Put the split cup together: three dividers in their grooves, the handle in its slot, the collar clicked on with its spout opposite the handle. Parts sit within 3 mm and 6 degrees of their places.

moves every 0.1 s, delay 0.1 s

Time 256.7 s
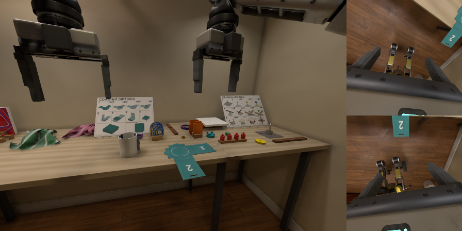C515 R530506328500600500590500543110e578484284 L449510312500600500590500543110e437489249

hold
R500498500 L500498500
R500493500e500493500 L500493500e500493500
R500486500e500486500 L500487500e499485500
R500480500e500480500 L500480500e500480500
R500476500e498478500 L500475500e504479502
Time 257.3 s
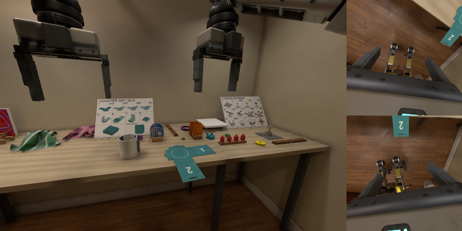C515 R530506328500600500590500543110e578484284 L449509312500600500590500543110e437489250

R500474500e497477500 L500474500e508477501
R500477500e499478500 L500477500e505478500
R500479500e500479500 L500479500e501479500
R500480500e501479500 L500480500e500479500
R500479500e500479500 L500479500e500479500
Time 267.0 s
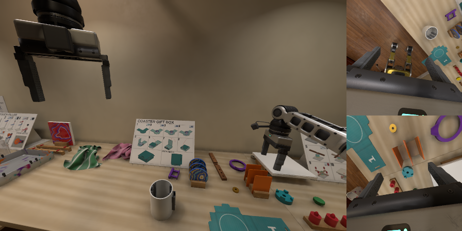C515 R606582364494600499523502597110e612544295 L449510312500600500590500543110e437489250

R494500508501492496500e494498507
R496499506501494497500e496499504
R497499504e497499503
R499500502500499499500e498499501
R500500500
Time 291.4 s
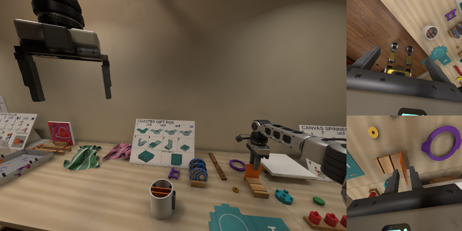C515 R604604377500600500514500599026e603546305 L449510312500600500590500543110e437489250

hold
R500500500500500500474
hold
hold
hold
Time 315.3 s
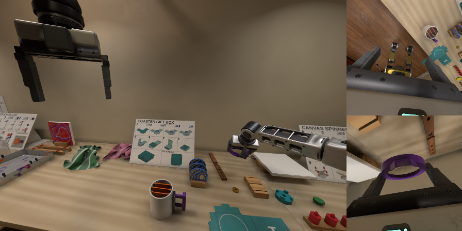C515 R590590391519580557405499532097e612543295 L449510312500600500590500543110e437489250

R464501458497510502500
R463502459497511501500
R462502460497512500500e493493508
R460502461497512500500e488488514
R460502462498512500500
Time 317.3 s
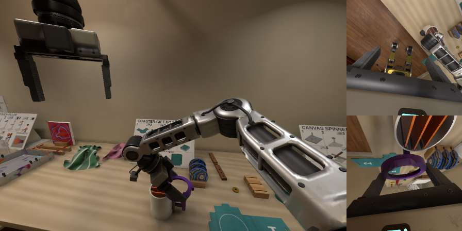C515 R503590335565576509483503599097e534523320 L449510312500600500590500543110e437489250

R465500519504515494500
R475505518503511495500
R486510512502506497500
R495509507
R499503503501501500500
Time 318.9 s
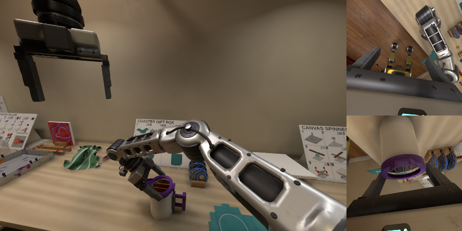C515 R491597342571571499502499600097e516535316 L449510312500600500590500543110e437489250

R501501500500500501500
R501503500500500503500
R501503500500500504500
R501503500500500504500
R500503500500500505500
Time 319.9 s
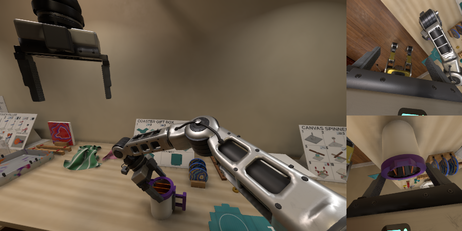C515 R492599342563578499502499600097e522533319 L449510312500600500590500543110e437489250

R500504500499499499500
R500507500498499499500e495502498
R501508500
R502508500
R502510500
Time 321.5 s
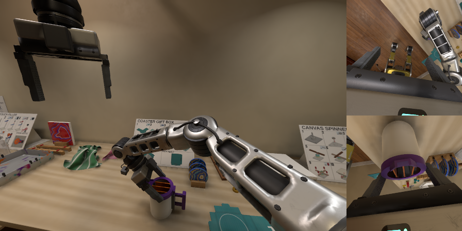C515 R492599342563578498501501600097e521533318 L449510312500600500590500543110e437489250

R501504500500500500513
R500504500
hold
hold
R500498500
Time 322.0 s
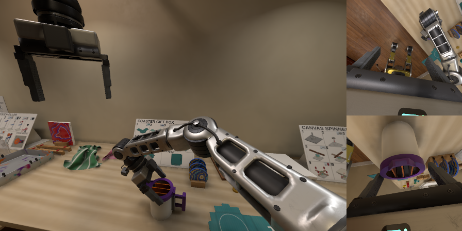C515 R492600342563578498501501600110e521534319 L449510312500600500590500543110e437489250

R500487500
R500474499
R502465497
R506463492e510474498
R512466483e516467496
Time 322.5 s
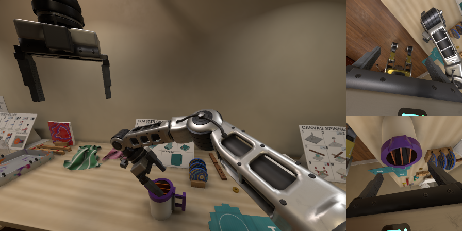C515 R493587340563578499501501600110e524526318 L449510312500600500590500543110e437489250

R518471475e522465495
R519479474500500499500e522473496
R515485479
R507493489
R502498496
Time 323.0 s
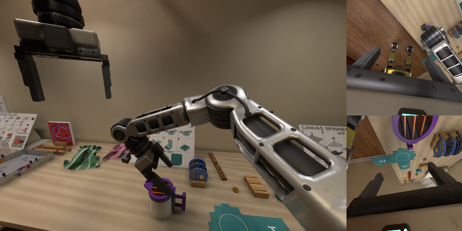C515 R500576330563577499500501600110e533514317 L449510312500600500590500543110e437489250

R500500499
hold
hold
hold
hold
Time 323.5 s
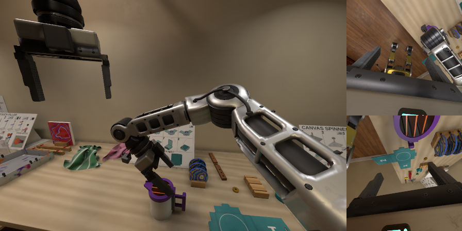C515 R500576329564577499501501600110e533514316 L449510312500600500590500543110e437489250

hold
hold
hold
hold
hold
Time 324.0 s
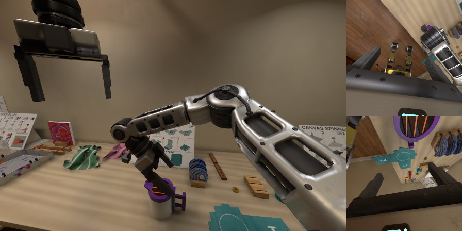C515 R500576329564577499501501600110e533514316 L449510312500600500590500543110e437489250

done
